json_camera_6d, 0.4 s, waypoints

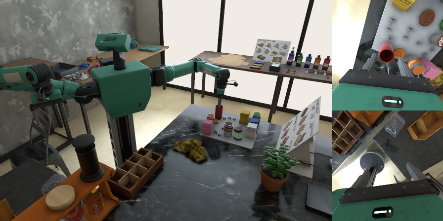R -495 34 1005, 3 87 49, -87 26 -41, 110. L 367 -49 1569, 2 87 48, -28 47 -84, 64. Base. Camera 863, -3 -87 -49
{"right": {"position": [-0.495, 0.034, 1.005], "rotation": [0.486, 0.417, -0.768, -0.873, 0.260, -0.412], "gripper": 0.110}, "left": {"position": [0.367, -0.049, 1.569], "rotation": [0.961, 0.115, -0.252, -0.276, 0.471, -0.838], "gripper": 0.064}, "base": [0.000, 0.000, 0.000]}

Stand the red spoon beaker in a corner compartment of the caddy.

{"right": {"position": [-0.495, 0.035, 1.005], "rotation": [0.486, 0.417, -0.768, -0.873, 0.261, -0.412], "gripper": 0.110}, "left": {"position": [0.368, -0.013, 1.591], "rotation": [0.961, 0.114, -0.250, -0.274, 0.472, -0.838], "gripper": 0.064}, "base": [0.000, 0.000, 0.000]}
